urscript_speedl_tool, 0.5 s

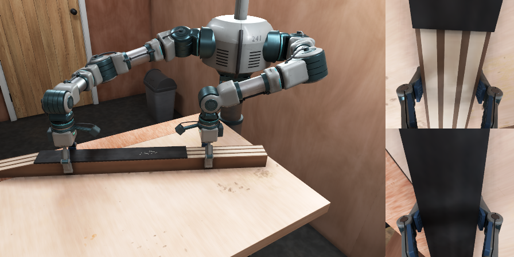R -373 614 798, 0 100 1, 11 1 -99, 65. L 68 615 847, 1 100 1, -12 -1 99, 65. Camera 1601, 2 51 86, 100 -3 0

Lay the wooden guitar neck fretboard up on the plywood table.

speedl(in_tool([-0.001, 0.001, 0.007, 0.00, -0.02, -0.02]), a=5) # right
rq_move(0) # right
speedl(in_tool([0.001, 0.002, 0.005, 0.01, 0.00, 0.00]), a=5) # left
rq_move(3) # left
